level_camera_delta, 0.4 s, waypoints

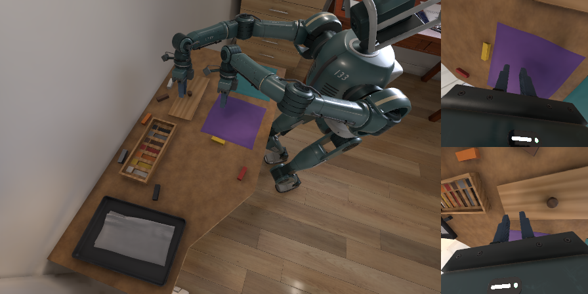R -136 707 654, -8 95 -30, 26 31 92, 22. L 45 703 600, -8 95 -30, 26 31 92, 22. Base. Camera 808, 4 88 48, 100 -5 0

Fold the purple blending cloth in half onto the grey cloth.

R535501492505501498510 L533501489505501498510 B500500500
